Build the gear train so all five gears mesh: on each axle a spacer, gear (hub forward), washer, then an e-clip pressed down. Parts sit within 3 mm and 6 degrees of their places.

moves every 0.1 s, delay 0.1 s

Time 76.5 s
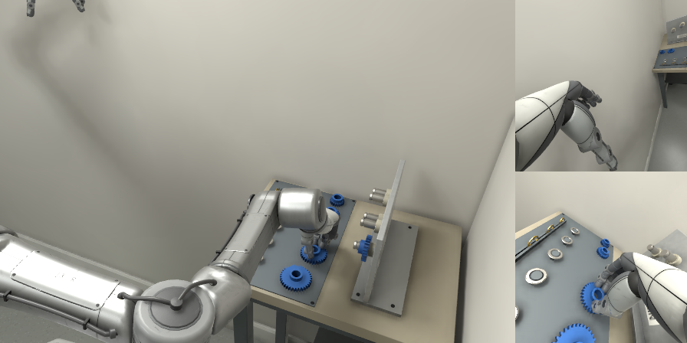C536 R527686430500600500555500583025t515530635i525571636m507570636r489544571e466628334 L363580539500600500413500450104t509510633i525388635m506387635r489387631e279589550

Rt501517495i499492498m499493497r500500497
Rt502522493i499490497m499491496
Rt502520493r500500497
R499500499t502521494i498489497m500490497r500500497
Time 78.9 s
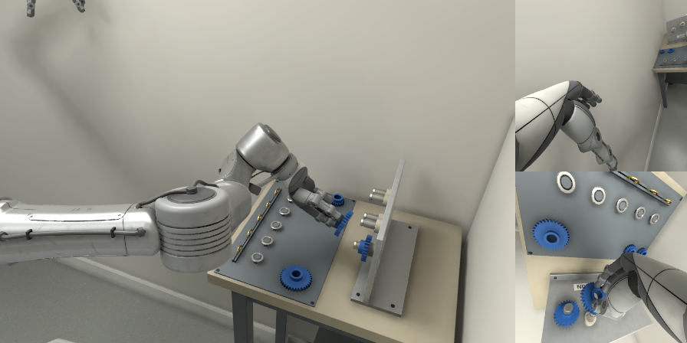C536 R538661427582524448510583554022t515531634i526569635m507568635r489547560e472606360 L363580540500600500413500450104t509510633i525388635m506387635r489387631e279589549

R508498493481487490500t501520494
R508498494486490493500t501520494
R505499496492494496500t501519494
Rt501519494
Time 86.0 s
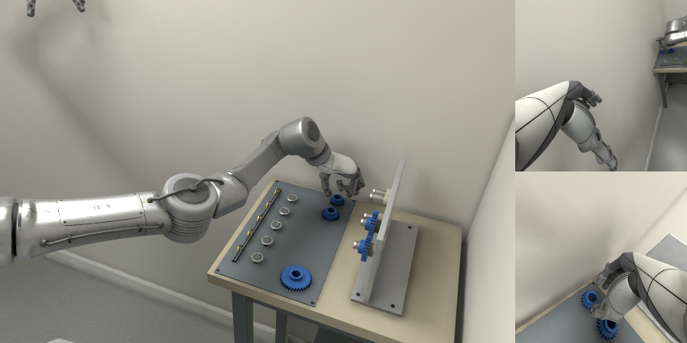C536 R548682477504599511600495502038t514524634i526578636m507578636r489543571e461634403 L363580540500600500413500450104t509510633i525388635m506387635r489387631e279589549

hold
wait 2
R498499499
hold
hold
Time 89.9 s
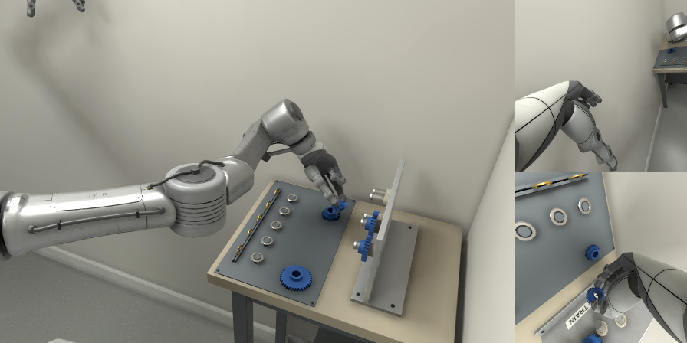C536 R541666448546551428543559569021t515532634i526569635m506568635r489547560e468618390 L363580540500600500413500450104t509510633i525388635m506387635r489387631e279589549

R500497483478479502500t500520493
R501498483477480502500t500520494
R502498484478480501500t500520494
R503498485478480501500t500520494e502491490
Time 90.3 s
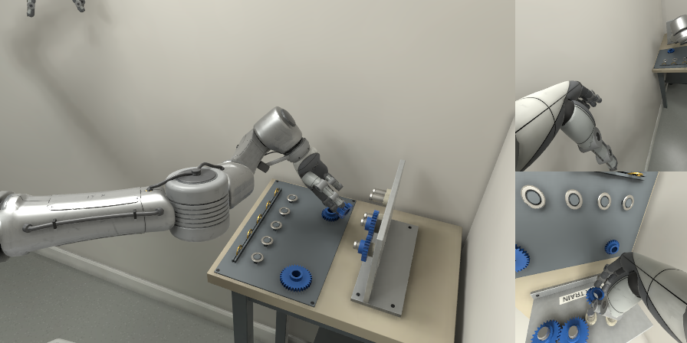C536 R542665442567529432522580556021t516532634i527569635m507568635r489547560e470616384 L363580540500600500413500450104t509510633i525388635m506387635r489387631e279589549

R504498485479480501500t500520494
R505499487482483501500t500520493
R506500489486487501500t500520493
R505499493t500520493
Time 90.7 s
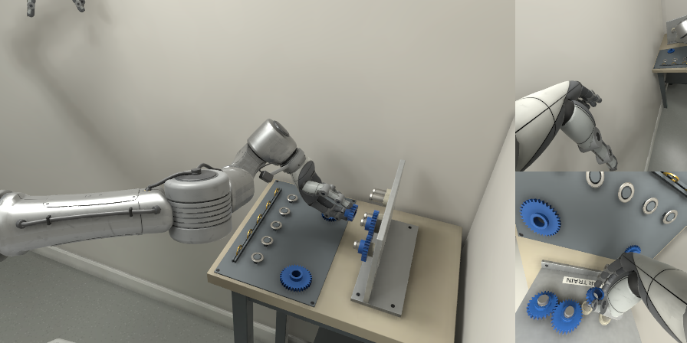C536 R544664437584512447509593535021t516532634i527569635m507568635r489547560e471612379 L363580540500600500413500450104t509510633i525388635m506387635r489387631e279589550

R502499497498498500500t500520493
R500499499500500500500t500520494
Rt500520494
R500499498500499499500t500520494
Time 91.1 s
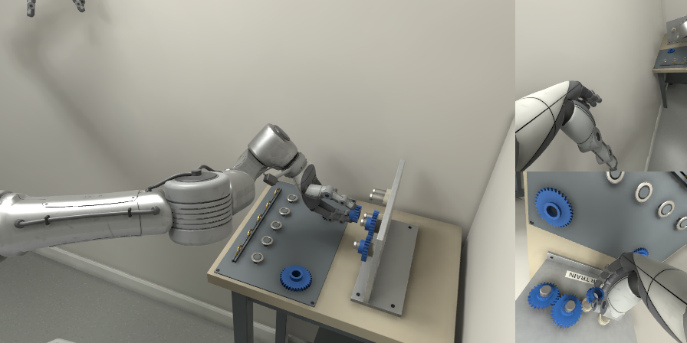C536 R546663436587509452506596529021t516532633i527570635m507568635r489547560e471612377 L363580540500600500413500450104t509510633i525388635m506387635r489387631e279589550

R502501496500495494500t500520493
R504503493500491490500t500520493
R505503493500493493500t500520493
R505500495501497497500t500520494
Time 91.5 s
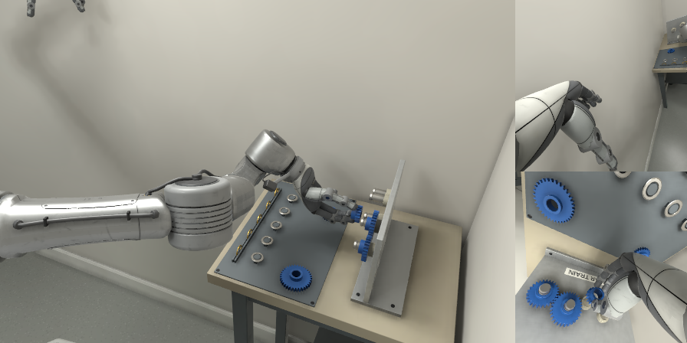C536 R547664435590503457511595529021t516532633i527570635m507568635r489547560e471613374 L363580540500600500413500450104t509510633i525388635m506387635r489387631e279589550

R507498496t500520494
R508499495t500520494
R511499494t500520494
R512499493500499500500t500520493
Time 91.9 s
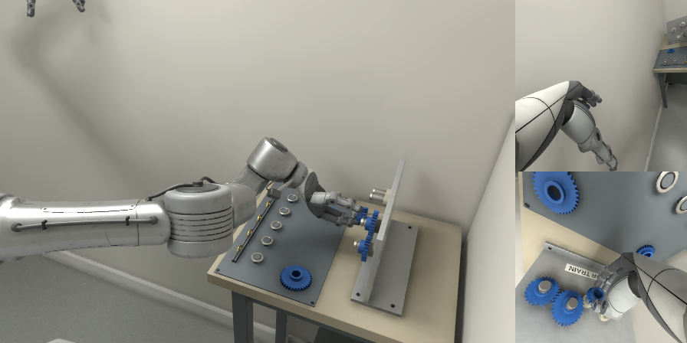C536 R550664434591501459513594530021t516532634i527570635m507568635r489547560e472613372 L363580540500600500413500450104t509510633i525388635m506387635r489387631e279589550

R511499493t500520493
R509499494t500520494
R506499495t500520494
R503500496t500520494
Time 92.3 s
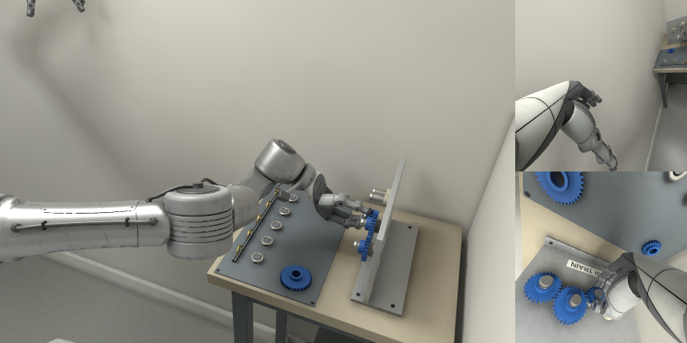C536 R554664432592501460512595530021t516532634i527569635m507568634r489547560e472613371 L363580540500600500413500450104t509510633i525388635m506387635r489387631e279589550

Rt500520494
Rt500520493i497489497
R501499498t500520493
Rt500520493
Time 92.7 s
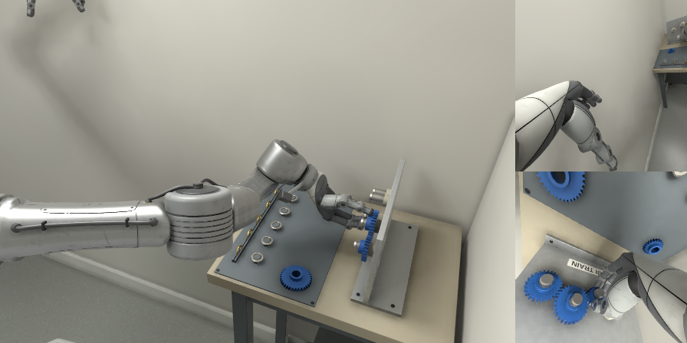C536 R555664432592501460513594530021t515532634i526569635m507568634r489547560e472614371 L363580540500600500413500450104t509510633i525388635m506387635r489387631e279589550

Rt500520494m500493498
Rt500515495i499491497m500495498
Rt500505499i500497499m500498499
Rt500499500i500501500m500500499
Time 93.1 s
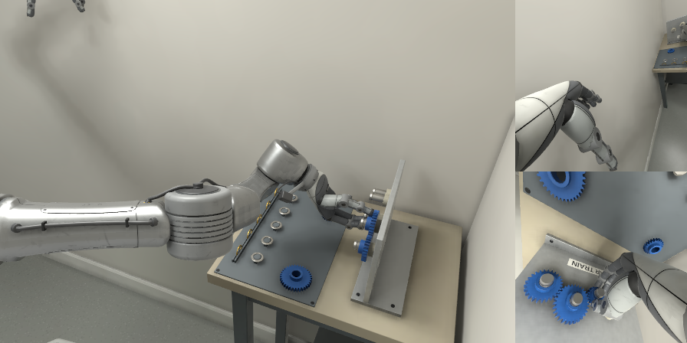C536 R555664432592501460512595530021t516532634i526570635m507568635r489547560e472614371 L363580540500600500413500450104t509510633i525388635m506387635r489387631e279589550

Rm500501500
hold
Rt500499500i500501500m500501500
R498500499t500498500i500503500m500503500
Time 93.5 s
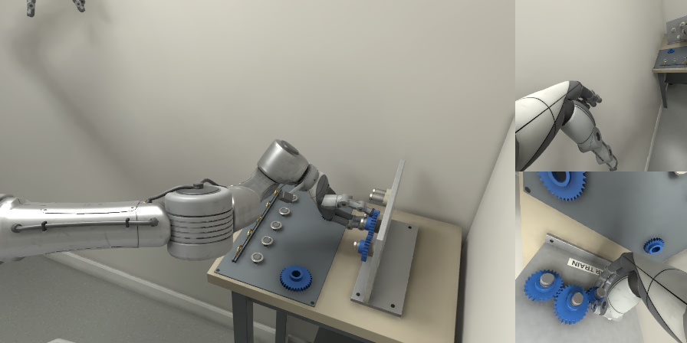C536 R555664431592501460513595530025t515530634i526571635m507570634r489547560e472614371 L363580540500600500413500450104t509510633i525388635m506387635r489387631e279589550

R492500501t499494500i500507500m500508500r500499503
R486499504t499495500i500505500r500497506
R479499507m500504501r500497507
R475499509r500498507
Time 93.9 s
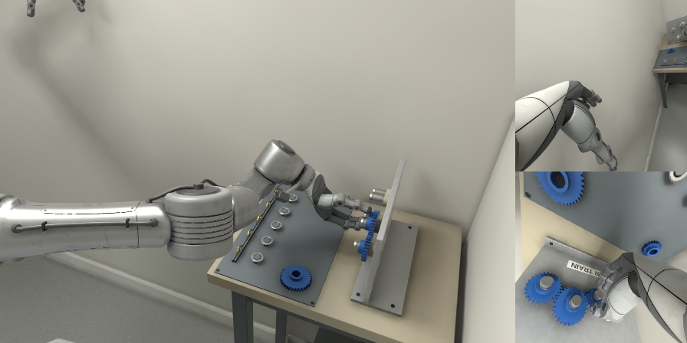C536 R553664432592501460512595530036t514525634i526577635m507577634r489545563e472613371 L363580540500600500413500450104t509510633i525388635m506387635r489387631e279589550

R473499509503502505500
R474498506507503510500r500500503e501491499
R475498500511504516500
R476499494514505521500
